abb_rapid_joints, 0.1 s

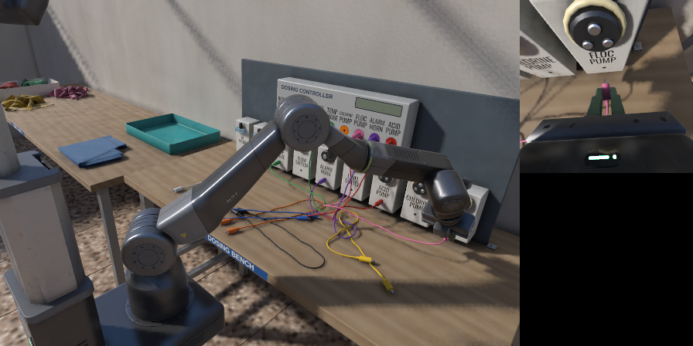R joints 38 57 45 28 51 -50, 685 -455 63, 59 0 -81, 0 -100 -1, 13. Torso joints 395. Base. Camera -241 -637 615, 65 63 -43, 70 -71 1
MoveAbsJ [37.8,56.9,45.5,27.6,51.2,-50.0], vmax, fine, tool0;
g_MoveTo 13.4;
Set_torso [395.0];
Set_base [0.0,0.0,0.0];

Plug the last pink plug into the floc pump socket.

MoveAbsJ [37.7,57.2,45.0,27.5,51.3,-49.8], vmax, fine, tool0;
g_MoveTo 0.0;
Set_base [0.1,0.0,0.0];
